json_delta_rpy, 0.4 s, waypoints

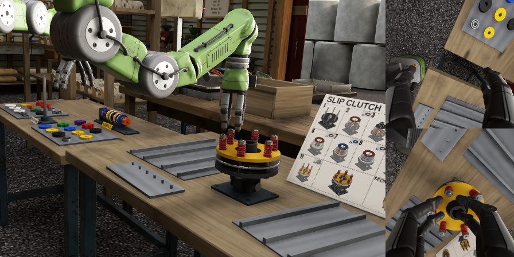R 519 -298 1017, 0 1 -100, 93 36 0, 24, tips 18 -20 146, 18 20 146, -18 19 146, -18 -19 146. L 621 416 1036, 1 0 -100, 100 9 1, 126, tips 19 74 147, 18 -74 147, -18 -74 146, -18 74 147. Base. Camera -482 -799 1250, 83 52 -22, 54 -84 6

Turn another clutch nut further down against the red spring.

{"right": {"position": {"x": 20.8, "y": -1.6, "z": -0.5}, "rotation": {"roll": -0.4, "pitch": 0.1, "yaw": 40.0}, "grip": 0.18, "thumb": {"thumb_x": 0.0, "thumb_y": -0.4, "thumb_z": 0.0}, "index": {"index_x": 0.0, "index_y": -0.4, "index_z": 0.0}, "middle": {"middle_x": 0.0, "middle_y": 0.4, "middle_z": -0.1}, "ring": {"ring_x": 0.0, "ring_y": -0.2, "ring_z": 0.0}}, "left": {"position": {"x": 0.7, "y": -0.3, "z": -0.1}, "thumb": {"thumb_x": -0.2, "thumb_y": -0.7, "thumb_z": 0.8}, "index": {"index_x": 0.0, "index_y": 0.7, "index_z": 0.1}, "middle": {"middle_x": 0.0, "middle_y": -0.1, "middle_z": -0.1}, "ring": {"ring_x": 0.0, "ring_y": 0.6, "ring_z": -0.5}}, "base": {"forward": -0.2, "left": -0.1, "turn_left": 0.0}}
